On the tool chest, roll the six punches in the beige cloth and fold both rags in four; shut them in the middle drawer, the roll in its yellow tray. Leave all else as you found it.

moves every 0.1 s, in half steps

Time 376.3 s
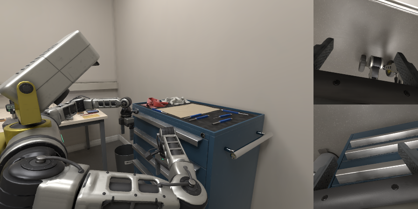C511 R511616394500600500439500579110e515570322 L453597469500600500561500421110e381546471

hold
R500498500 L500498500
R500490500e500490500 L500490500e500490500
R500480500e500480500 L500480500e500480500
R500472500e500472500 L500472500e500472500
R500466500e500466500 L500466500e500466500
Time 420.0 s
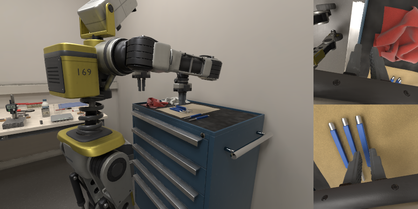C511 R539546477500600500582500557015e553495407 L474528496500600500582500557016e404476514

hold
hold
R506500486500514500507
R511500469500530500500
R513502464500536500500
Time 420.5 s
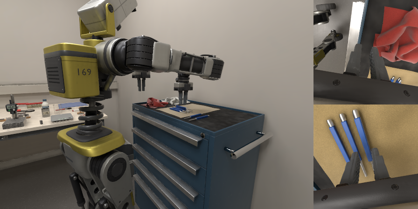C511 R540545474500600500588500548022e555495404 L474528496500600500582500557016e404476514

R513502464500534500500
R513500464500534500500
R513500464500534500500
R513500464500534500500
R514500466498534501500
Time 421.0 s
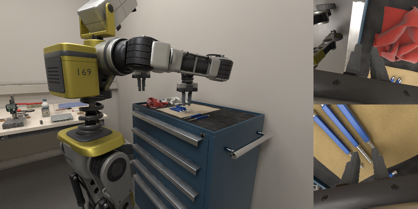C511 R544546465500600501599500517022e558496394 L474528496500600500582500557016e404476514

R514500466498536501500
R511502465500536500500
R510502463500534500500
R513500464500534500500
R514500466500534500500
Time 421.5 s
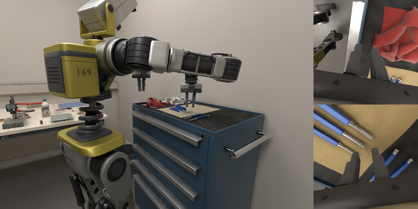C511 R547546455500600500599500484022e561496384 L474528496500600500582500557016e404476514

R513500464500534500500
R513500464498534501500
R513500464498534501500e504492464
R511502465500534500500e503492462
R511500465500534500500
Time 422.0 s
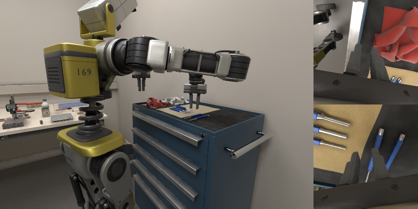C511 R550546445500600500588500453022e562495374 L474528496500600500582500557016e404476514

R513500464500534500500
R514500466500534500500
R514502466500534500500
R513500464498534501500
R513500464498534501500
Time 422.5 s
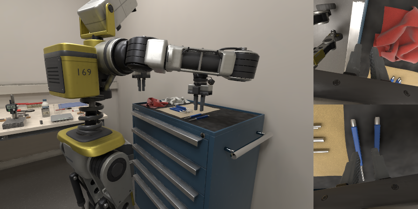C511 R554546436500600500569500427022e561494364 L474528496500600500582500557016e404476514

R512504467500532500500
R508522480500520500500
R502538495
R500540500
R500530500
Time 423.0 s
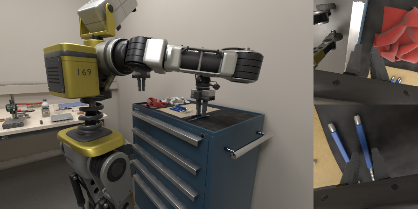C511 R555552431500600500557500418022e560496359 L474528496500600500582500557016e404476514

R499516498
hold
hold
hold
R500500500500500500478
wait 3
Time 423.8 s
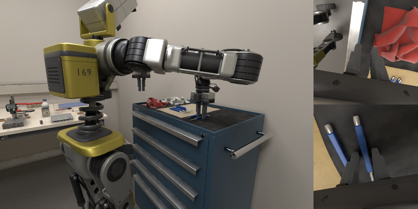C511 R555554431500600500557500418011e560496359 L474528496500600500582500557016e404476514

hold
hold
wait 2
R500466500
R499436503500498500500
R493450513500486500500
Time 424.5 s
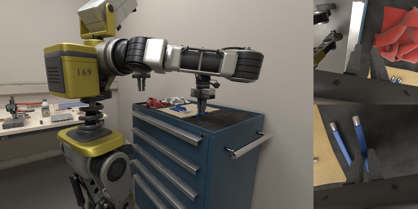C511 R555548431500600500557500418010e561495359 L474528496500600500582500557016e404476514

R483482524500472500500
R480498531500466500500
R480498531500466500500
R479498529500466500500e503496532
R477498530500466500500
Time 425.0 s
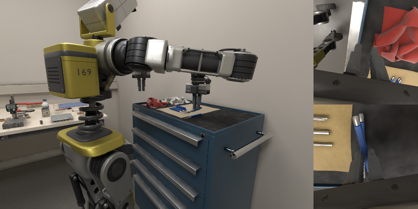C511 R550545438500600500579500438010e562495367 L474528496500600500582500557016e404476514

R478500532500466500500
R480500531500466500500
R479498529502466499500
R479498529502466499500
R479500529500466500500
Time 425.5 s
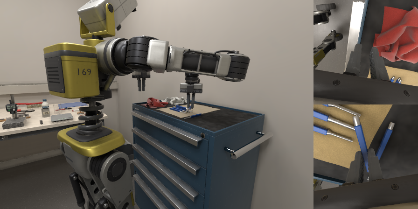C511 R544545447500600500594500467010e562495377 L474528496500600500582500557016e404476514

R480500531500466500500
R480498531500464500500
R479498529500466500500
R479498529500466500500
R479498529500466500500
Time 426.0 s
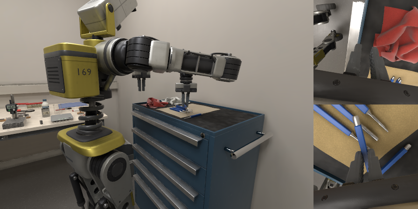C511 R539545455500600500600500499010e560496386 L474528496500600500582500557016e404476514

R479498529501466502500
R479498529501466502500
R480498531502466499500
R480500531502466499500
R479500529500466500500
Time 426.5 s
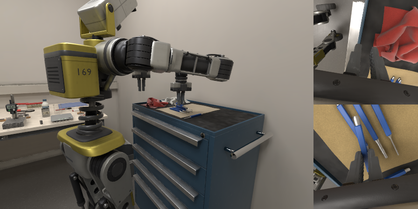C511 R533545463500600500595500531010e558496395 L474528496500600500582500557016e404476514

R479498529500466500500
R479498529500466500500
R481500528500468500500
R487514518500480500500
R495528507
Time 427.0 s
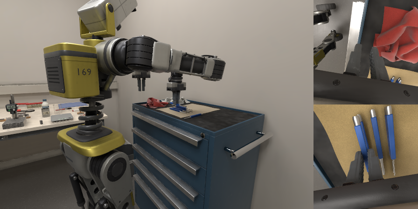C511 R528546470500600500583500556010e555496403 L474528496500600500582500557016e404476514

R500530500
R502522499
R501514497500500500500
R500508500
hold
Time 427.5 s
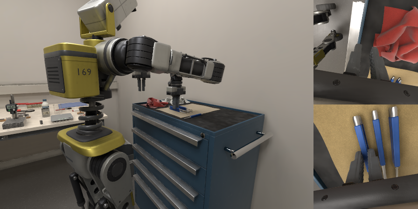C511 R528551470500600500582500557010e555499403 L474528496500600500582500557016e404476514

hold
hold
R500500500500500500510
R500500500500500500506
hold
hold
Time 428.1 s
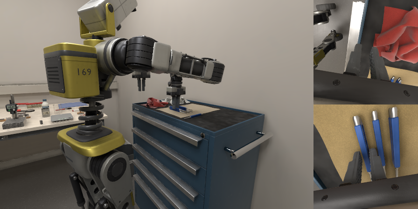C511 R528551470500600500582500557016e555499403 L474528496500600500582500557016e404476514

R500488500
R500466500
R500462500
R499480498
hold
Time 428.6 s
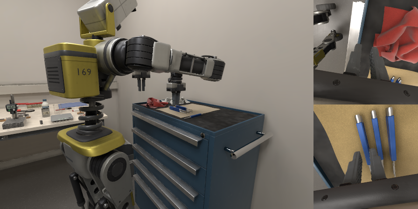C511 R528546470500600500582500557016e555496403 L474528496500600500582500557016e404476514

hold
R508500489500514500504
R516500478500530500500
R520500474500536500500
R518500475500536500500
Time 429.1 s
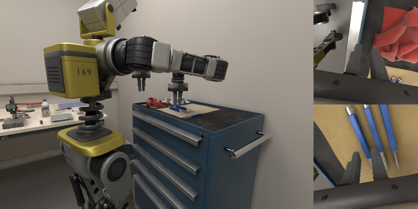C511 R531545466500600500591500541020e557496399 L474528496500600500582500557016e404476514

R516502474500536500500
R517502473500536500500
R517500473500536500500
R518500475500536500500
R518500475498536501500
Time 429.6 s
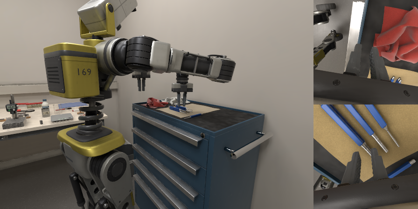C511 R536546459500600500600500508020e559497391 L474528496500600500582500557016e404476514

R518500475498536501500
R517500473500536500500
R517502473500536500500e507494469
R518502475500536500500
R518500475500536500500
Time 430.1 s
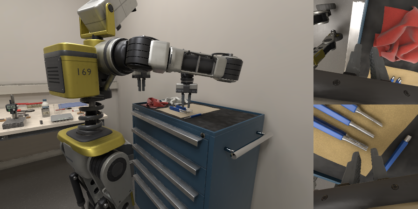C511 R541546452500600500597500474020e561496383 L474528496500600500582500557016e404476514

R517500476500534500500
R517500476500534500500
R517500473500536500500
R517500473500536500500
R518502475498536501500
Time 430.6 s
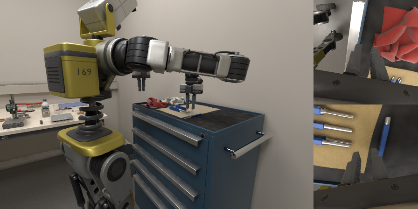C511 R545546445500600501583500444020e562496375 L474528496500600500582500557016e404476514

R518502475498536501500
R518500475500536500500
R517504476500532500500
R510522484500520500500
R504538495
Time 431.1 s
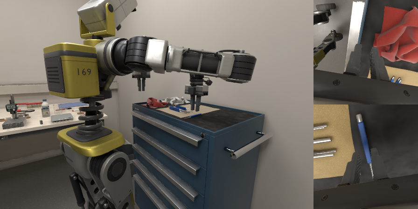C511 R549548439500600500563501422020e561496368 L474528496500600500582500557016e404476514

R500540500
R500530500
R500516500
hold
hold
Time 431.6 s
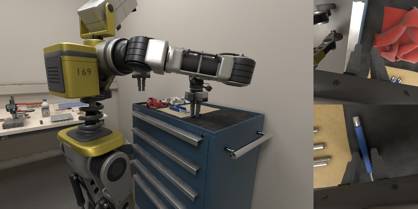C511 R550555439500600500563500422020e561498367 L474528496500600500582500557016e404476514

hold
R500500500500500500480
hold
hold
hold
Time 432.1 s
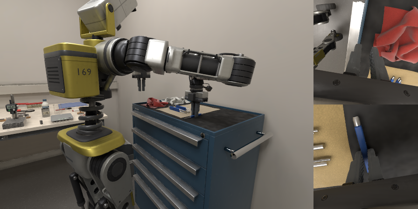C511 R550555439500600500563500422010e561498367 L474528496500600500582500557016e404476514

hold
hold
R500464500
R499436503500498500500
R493450513500486500500
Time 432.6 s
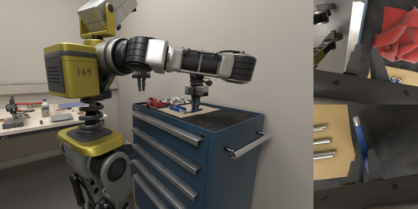C511 R549546439500600501564501423010e561496368 L474528496500600500582500557016e404476514

R487482523500472500500
R488496529500464500500
R487500532500464500500e501494536
R486500530500464500500
R488498529502464499500
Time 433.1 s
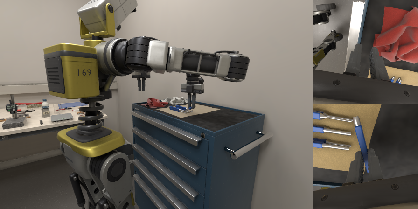C511 R546545447500600500585500448009e562495376 L474528496500600500582500557016e404476514

R488498529502464499500
R486498530500464500500
R486498530500464500500
R486498530500464500500
R485500528500464500500
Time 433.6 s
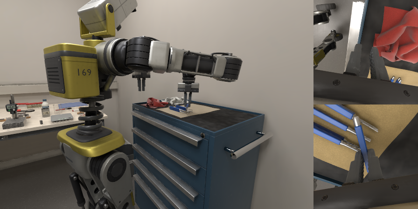C511 R542545455500600500598500480009e561496385 L474528496500600500582500557016e404476514

R487500527500464500500
R488498529502464499500
R488498529502466499500
R486498530500466500500
R486498530500464500500
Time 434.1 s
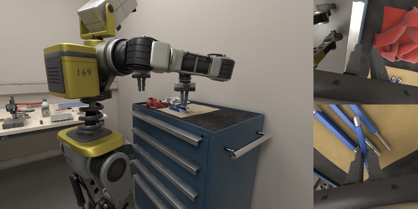C511 R539545463500600500599500513009e559496393 L474528496500600500582500557016e404476514

R485498528500464500500
R485500528500464500500
R486500530500464500500
R488498529502464499500
R488498529502464499500
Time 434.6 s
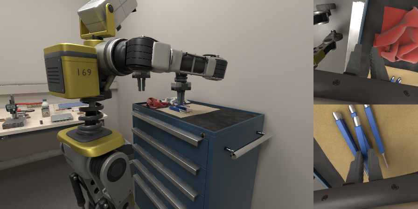C511 R535545471500600500589500546009e556495401 L474528496500600500582500557016e404476514

R487500527500468500500
R491514518500480500500
R498528505
R499530498
R501522497
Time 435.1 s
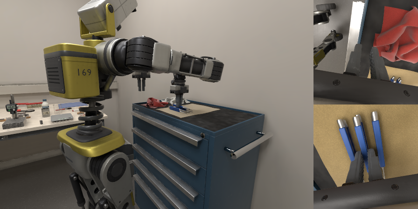C511 R534550474500600500582500557010e554497405 L474528496500600500582500557016e404476514

R500514500
R500508500
R500504500
hold
hold
hold
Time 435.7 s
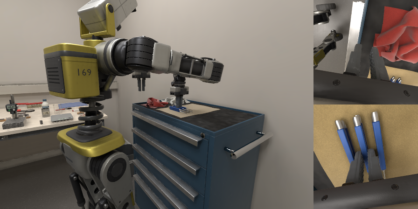C511 R534552474500600500582500557009e554498404 L474528496500600500582500557016e404476514

R500500500500500500510
R500500500500500500505
hold
hold
R500490500
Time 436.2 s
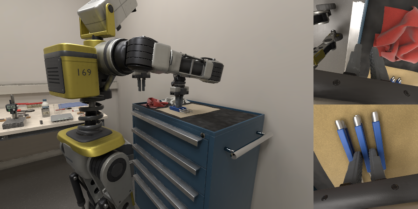C511 R534551474500600500582500557014e554498404 L474528496500600500582500557016e404476514

R500474500
R500472500
hold
R500498500
hold
hold
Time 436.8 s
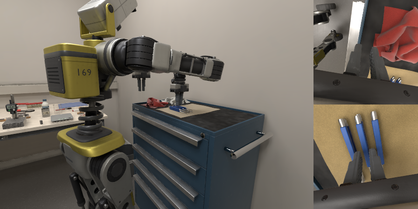C511 R534547474500600500582500557014e554496404 L474528496500600500582500557016e404476514

R500500500500500500540
R500500500500500500540
R500500500500500500540
R500500500500500500524
hold
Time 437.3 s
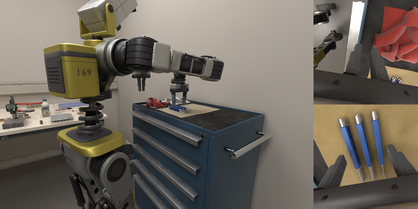C511 R534547474500600500582500557074e554496405 L474528496500600500582500557016e404476514

hold
R500508500
R500520500
R500528500
R500530500
R500524500
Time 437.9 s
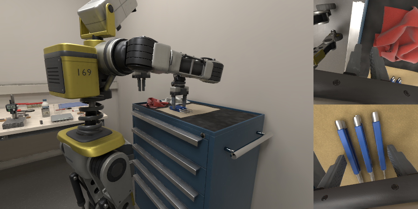C511 R534552474500600500582500557074e554499404 L474528496500600500582500557016e404476514

R500512500
hold
hold
R500500500500500500497
R500500500500500500496
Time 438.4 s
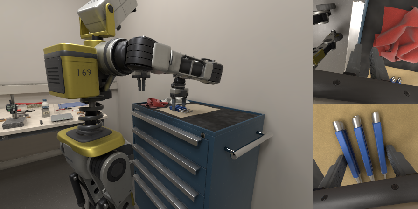C511 R534554474500600500582500557071e554499404 L474528496500600500582500557016e404476514

R500500500500500500497
hold
R500500500500500500497
hold
R500500500500500500497
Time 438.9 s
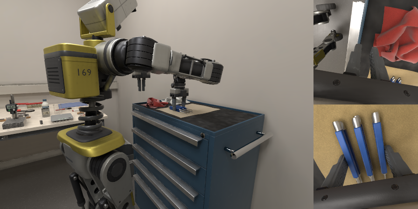C511 R534554474500600500582500557065e554499404 L474528496500600500582500557016e404476514

hold
R500500500500500500497
hold
R500500500500500500497
hold
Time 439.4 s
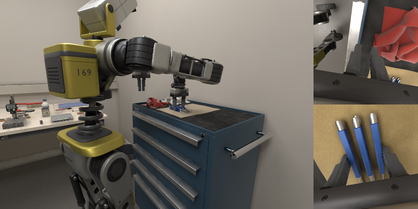C511 R534554474500600500582500557056e554499404 L474528496500600500582500557016e404476514

R500500500500500500497
hold
R500500500500500500497
hold
R500500500500500500497
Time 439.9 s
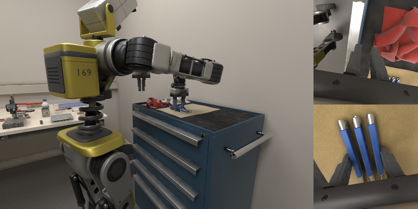C511 R534554474500600500582500557050e554499404 L474528496500600500582500557016e404476514

hold
R500500500500500500497
hold
R500500500500500500497
hold
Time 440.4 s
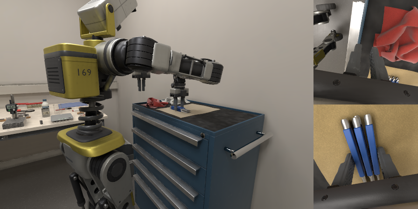C511 R534554474500600500582500557042e554499404 L474528496500600500582500557016e404476514

R500500500500500500497
hold
R500500500500500500497
hold
R500500500500500500497
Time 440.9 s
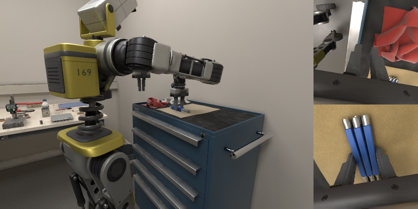C511 R534554474500600500582500557036e554499404 L474528496500600500582500557016e404476514

hold
R500500500500500500497
hold
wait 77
R500500500500500500507
hold
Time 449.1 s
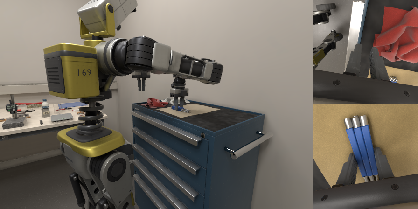C511 R534554474500600500582500557033e554499404 L474528496500600500582500557016e404476514

hold
hold
R500496500
R500484500
R500470500
